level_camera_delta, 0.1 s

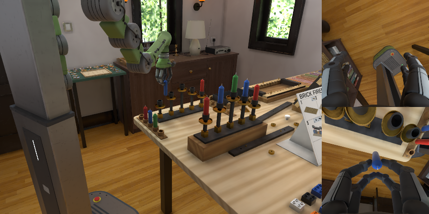R 9 418 1347, -2 100 -3, -69 -3 -73, 15, tips 18 -12 146, 18 19 146, -18 6 146, -18 -4 146. L -705 500 1294, 0 100 0, 99 0 15, 126, tips 18 74 147, 18 -74 147, -18 -74 147, -18 74 147. Base. Camera 599, -1 40 92, 100 2 0

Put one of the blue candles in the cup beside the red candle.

R553460511501511500485t500519491i500472487m500472482r500528482 L500500500500500500500 B500500500
